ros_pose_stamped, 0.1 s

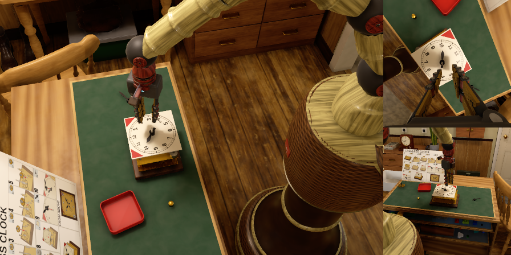R 661 -43 181, 1 0 -100, 97 -26 1, 30. Base. Camera 556 718 1220, -3 -57 -82, -100 1 3
pose: {position: {x: 0.6611, y: -0.0433, z: 0.1810}, orientation: {x: 0.793, y: 0.609, z: 0.003, w: 0.002}}
gripper: {position: 0.0297}
base: {forward: 0.0000, left: 0.0000, turn_left: 0.000}

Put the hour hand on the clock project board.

pose: {position: {x: 0.6505, y: -0.0209, z: 0.1786}, orientation: {x: 0.821, y: 0.571, z: 0.000, w: -0.002}}
base: {forward: 0.0000, left: -0.0001, turn_left: 0.000}
